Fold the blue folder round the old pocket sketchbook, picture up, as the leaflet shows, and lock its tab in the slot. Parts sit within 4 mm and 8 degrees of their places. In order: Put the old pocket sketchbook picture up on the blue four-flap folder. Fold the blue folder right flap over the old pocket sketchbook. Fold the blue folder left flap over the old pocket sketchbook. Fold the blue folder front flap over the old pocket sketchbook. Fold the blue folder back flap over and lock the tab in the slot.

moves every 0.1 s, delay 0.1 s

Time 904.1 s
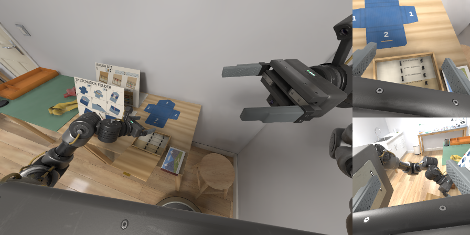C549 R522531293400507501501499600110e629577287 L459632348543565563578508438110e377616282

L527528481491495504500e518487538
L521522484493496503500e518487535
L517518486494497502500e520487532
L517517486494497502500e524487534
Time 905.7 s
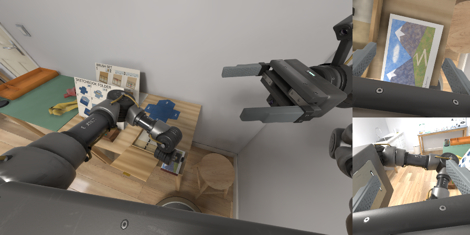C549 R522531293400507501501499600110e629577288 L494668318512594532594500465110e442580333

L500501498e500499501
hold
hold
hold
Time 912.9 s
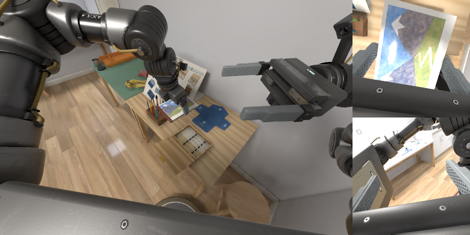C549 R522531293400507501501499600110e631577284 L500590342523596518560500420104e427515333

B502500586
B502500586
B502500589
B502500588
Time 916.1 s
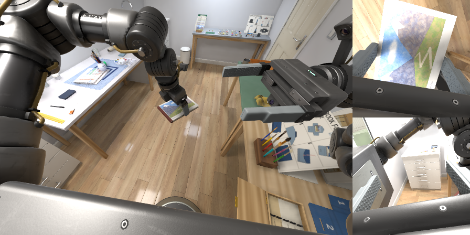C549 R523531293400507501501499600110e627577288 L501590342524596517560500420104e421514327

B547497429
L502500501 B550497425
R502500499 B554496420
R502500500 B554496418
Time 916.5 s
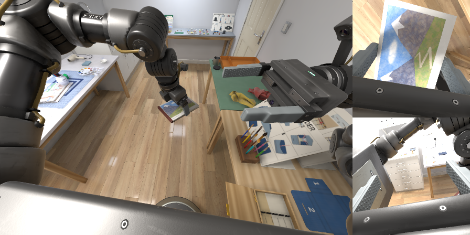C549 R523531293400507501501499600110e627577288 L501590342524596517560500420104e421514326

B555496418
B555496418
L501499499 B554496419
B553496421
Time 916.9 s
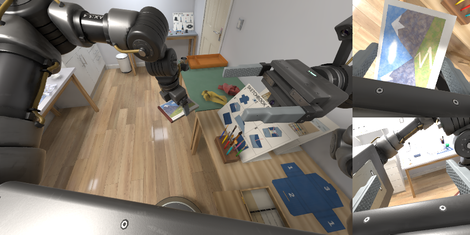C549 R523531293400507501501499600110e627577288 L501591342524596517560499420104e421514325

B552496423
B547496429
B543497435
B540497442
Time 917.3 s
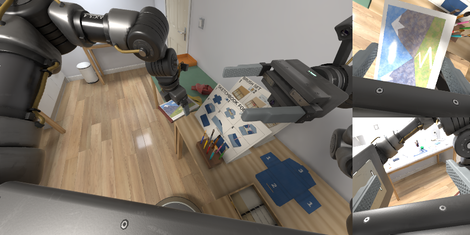C549 R523532293400507501501499600110e627577287 L501591342524596517560499420104e421514326

L498498497 B535498449
B529498457
B523498466
R498499498 B517499475
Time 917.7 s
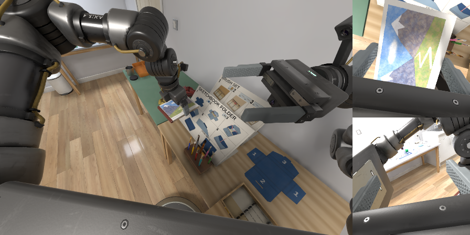C549 R523532293400507501501499600110e628577287 L501591342524596517560499420104e422514328

B511499484
L497498498
B501499492
B501499485
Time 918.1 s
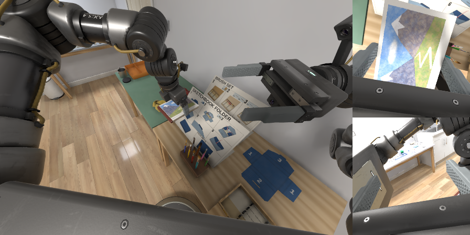C549 R523531293400507501501499600110e629577287 L500590342524596517560500420104e424514330

B503499474
L504500500 B504499465
L504501501500500501500 B505499457
B505499449
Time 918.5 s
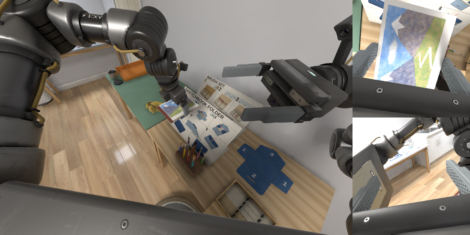C549 R523531293400507501501499600110e628577289 L501590342524596517560500420104e422514329

L500499499 B506499442
B507498435
R501500499 B508498431
B509498426
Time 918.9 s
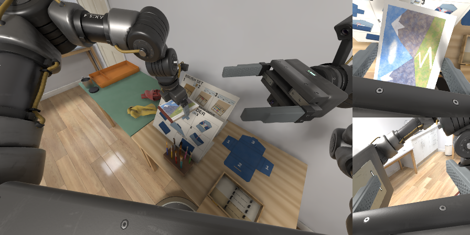C549 R523531293400507501501499600110e630577287 L501590342523596517560500420104e425514331

B509498422
B509498420
L500499499 B509498418
B509498417
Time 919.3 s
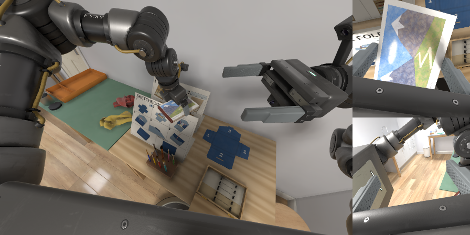C549 R523531293400507501501499600110e627577290 L501591342523596517560500420104e421514327

B508498418
B508498421
B508498424
B508498428
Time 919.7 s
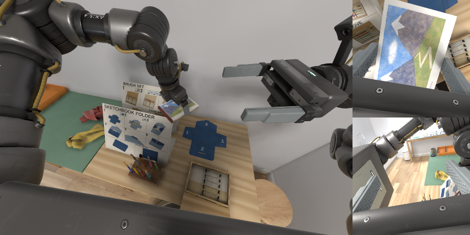C549 R523531293400507501501499600110e627577290 L501591342523596517560500420104e421514328

B507498434
B506498441
B505498446
L499499499 B504498455
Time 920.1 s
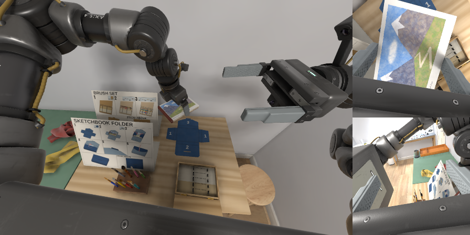C549 R523531293400507501501499600110e628577289 L501590342523596517560500420104e422514329

B503498464
L498499499 B502498472
B501498482
B500498491
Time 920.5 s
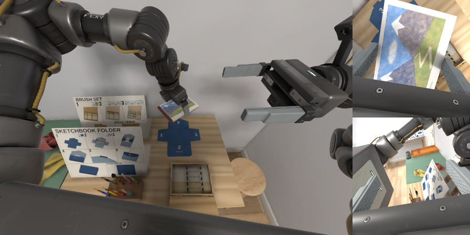C549 R523531293400507501501499600110e628577288 L501590342523596517560500420104e424514330

R498500500 L498499500
hold
hold
hold
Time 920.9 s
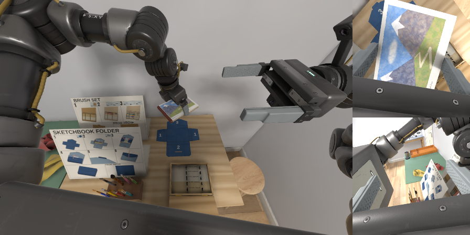C549 R523531293400507501501499600110e629577287 L500590342523596517560500420104e424514331

hold
R503508515498502499491 L500507502500502500500 B500500500
R504518531495505497477 L500515504500503500500
R505527543492508495500 L500522506500504500500
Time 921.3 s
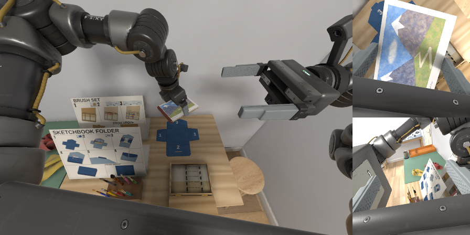C549 R523532295400507502502500600110e629578287 L500591343523596517559500419104e424515331

R507532547490510494475 L500525507500505500500
R508537547488512493500 L500527507500506500500
R507540544488513493484 L500528507500506500500
R505542540488514492500 L501528507500506499500
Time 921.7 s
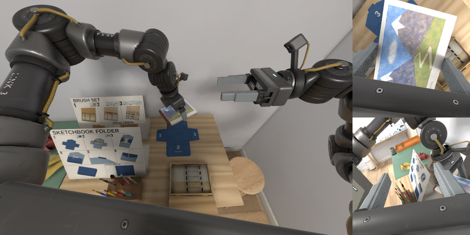C549 R526547316403518515518515597065e629581285 L500603345524596515552500415104e424523333

R505544537487514492484 L500528507501507499500
R504545533487514492500 L500528507501507500500
R504546529487514492484 L500528507500506500500
R504548525487514492500 L500530507500506500500
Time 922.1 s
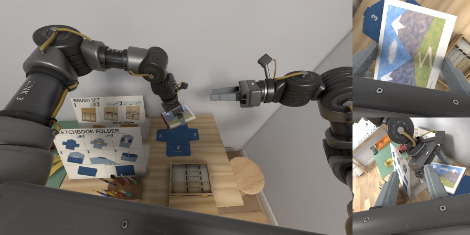C549 R528566331409532528538529588035e628584285 L501615349526596513543500410104e424532336

R504549521487514492483 L500530508500506500500
R502550518487514492500 L500530508500507500500e502517502
R502550516488513492487 L500530508500507500500
R502550515488513493500e494504502 L500530508500506499500
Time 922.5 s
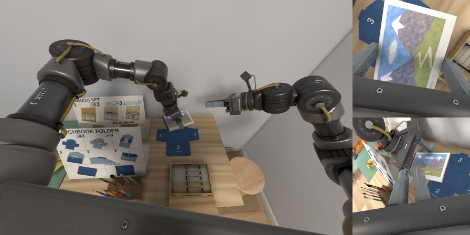C549 R529586340420547537557539572004e626587286 L501627352527596510535500406104e425540337

R502550513487514493500e495501502 L500531509500506499500
R502551511487514492500 L499532509501506500500
R501552510487513492500 L499532508501506500500
R501552510488513492500e486507508 L500531509500506500500
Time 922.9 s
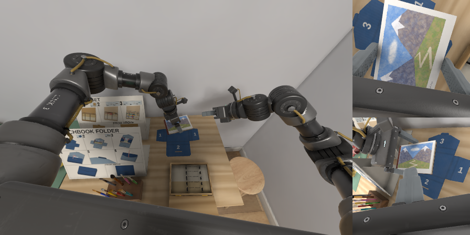C549 R530605345432561541571544554000e622590287 L501640355528596508527500404104e426549338

R502552511488514492500e489503508 L500531509500506500500
R502551511488514493500e485504510 L500530508500506500500
R503551511487514493500e480509510 L500529508501506500500
R502550512487513493500 L500528507501506500500
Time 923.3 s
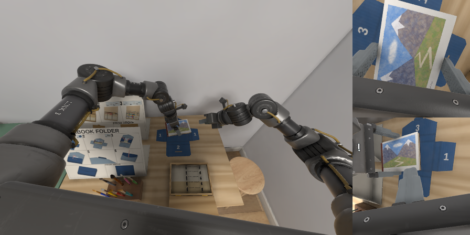C549 R531630350448576540586543528000e617593290 L501654359529596505517500401104e429558338

R502549514488513492500 L500526506500506500500
R503549516488513492500 L499525505500506500500
R503546517488513493500 L500521504500506500500
R503540517489511494500 L500517502500505500500
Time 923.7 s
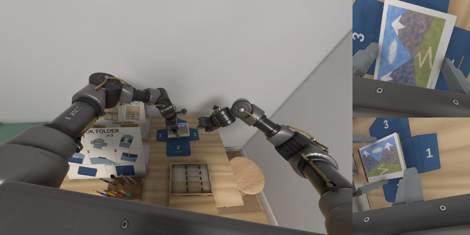C549 R532651356464587533593537504000e606597295 L501666362529596502508500400104e433565337

R502530514492509495500 L499511501500504500500
R502516508496505497500 L500505499
hold
hold
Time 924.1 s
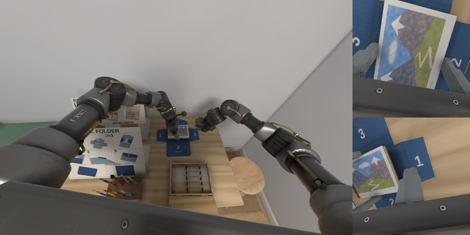C549 R533662361472592527595531491000e596598300 L501670362529596501503500400104e436569336

hold
hold
hold
R499500501
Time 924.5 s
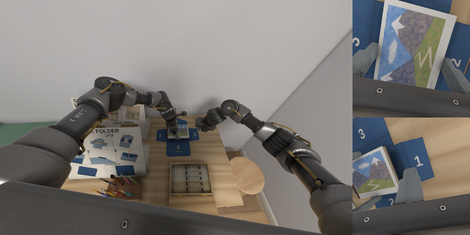C549 R533662361472592527595531491000e596598300 L501670362529596501503500400104e436569336

R499499501
R499499500
hold
hold
L500501499
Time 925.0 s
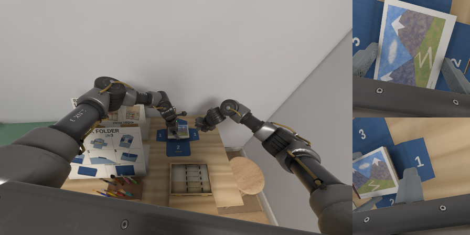C549 R533662361472592527595531491000e596598300 L501670362529596501503500400104e436569336

L500504498
L500509498
L499513499
L499514499
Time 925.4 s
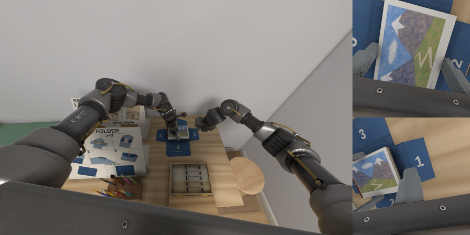C549 R533661361472592527595531491000e596598300 L501673362529596501503500400104e436570336

L500511499
L500507500
L500505500501500500510
hold
